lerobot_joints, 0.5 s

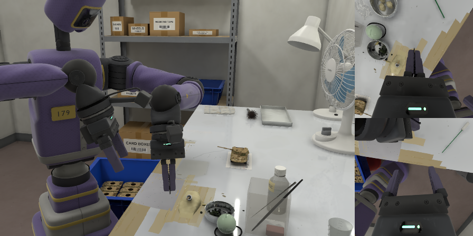R joints 107 26 -89 95 -87 72 10, 426 12 148, 19 33 -93, 87 -50 0, 60. L joints 88 37 -76 94 68 -77 -153, 483 93 90, 38 -16 -91, -47 -88 -4, 1. Torso joints 236. Camera 971 -195 397, -81 51 -28, 53 85 0
{"right_j1.pos": 107.0, "right_j2.pos": 26.1, "right_j3.pos": -89.0, "right_j4.pos": 95.2, "right_j5.pos": -86.7, "right_j6.pos": 71.6, "right_j7.pos": 9.5, "right_grip.pos": 88, "left_j1.pos": 87.5, "left_j2.pos": 37.1, "left_j3.pos": -75.7, "left_j4.pos": 93.7, "left_j5.pos": 68.2, "left_j6.pos": -76.8, "left_j7.pos": -153.4, "left_grip.pos": 2, "t1.pos": 236.5}

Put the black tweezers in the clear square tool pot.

{"right_j1.pos": 106.9, "right_j2.pos": 26.1, "right_j3.pos": -89.0, "right_j4.pos": 95.2, "right_j5.pos": -86.7, "right_j6.pos": 71.6, "right_j7.pos": 9.5, "right_grip.pos": 88, "left_j1.pos": 88.9, "left_j2.pos": 43.3, "left_j3.pos": -77.3, "left_j4.pos": 101.1, "left_j5.pos": 50.8, "left_j6.pos": -71.3, "left_j7.pos": -138.2, "left_grip.pos": 5, "t1.pos": 237.2}
